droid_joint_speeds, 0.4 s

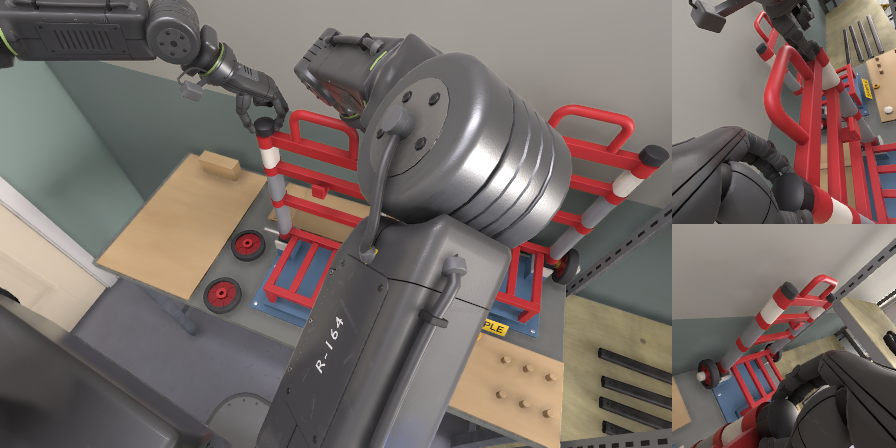R joints 128 5 -135 82 103 -80 119, 583 -98 453, -1 0 -100, 52 -85 0, 28, tips 12 18 104, 20 58 105, 5 60 105, -8 34 49, -18 33 45. L joints 119 45 -116 100 107 -46 1, 555 133 454, 0 1 -100, -67 74 1, 28, tips 16 -19 104, 20 -59 105, 5 -59 105, -8 -34 50, -18 -33 45. Torso joints 821. Base. Camera 162 -223 890, 50 27 -83, 47 -88 0

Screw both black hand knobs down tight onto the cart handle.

[0.07, -0.23, -0.26, -0.18, 0.40, -0.01, 0.16, 0.84, 0.002, 0.009, -0.003, 0.001, -0.004, -0.003, -0.001, -0.006, -0.002, -0.002, 0.004, -0.005, -0.001, 0.003, -0.004, -0.02, 0.00, 0.02, -0.01, 0.05, -0.01, -0.12, 0.84, 0.000, 0.000, 0.000, 0.000, 0.000, 0.000, 0.000, 0.000, 0.000, 0.000, -0.002, -0.002, -0.001, -0.002, -0.002, 0.003, 0.000, 0.000, 0.000]
